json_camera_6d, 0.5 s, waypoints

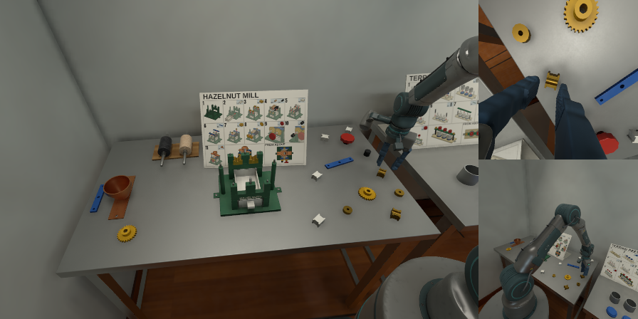R 548 10 951, 2 74 67, -80 -39 45, 34. Base. Camera 713, -2 -74 -67
{"arm": {"position": [0.548, 0.010, 0.951], "rotation": [-0.595, 0.544, -0.591, -0.803, -0.387, 0.453], "gripper": 0.034}, "base": [0.000, 0.000, 0.000]}

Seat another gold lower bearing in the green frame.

{"arm": {"position": [0.547, 0.046, 0.978], "rotation": [-0.570, 0.561, -0.600, -0.821, -0.369, 0.435], "gripper": 0.040}, "base": [0.000, 0.000, 0.000]}
